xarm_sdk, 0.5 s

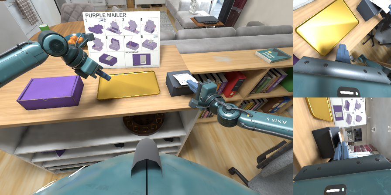R 543 -187 968, 92 36 -17, 16 6 99, 0. L 528 160 1013, 29 -48 -83, -72 -68 15, 0. Base. Head 0 49. Camera 108 0 1367, 66 0 -75, 0 -100 0
right.set_servo_cartesian([542.6, -187.2, 968.1, 99.8, -0.3, 111.4])
right.set_gripper_position(2)
left.set_servo_cartesian([528.5, 159.6, 1012.8, 170.0, -32.9, -41.5])
left.set_gripper_position(0)
base.move(0.0, 0.0, 0.0)
head.move(0.1, 48.6)

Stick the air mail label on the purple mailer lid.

right.set_servo_cartesian([530.0, -107.2, 1006.4, 99.8, -0.4, 108.4])
right.set_gripper_position(0)
left.set_servo_cartesian([528.4, 159.7, 1012.7, 170.0, -32.9, -41.5])
base.move(0.0, 0.1, 0.0)
head.move(0.2, 48.6)
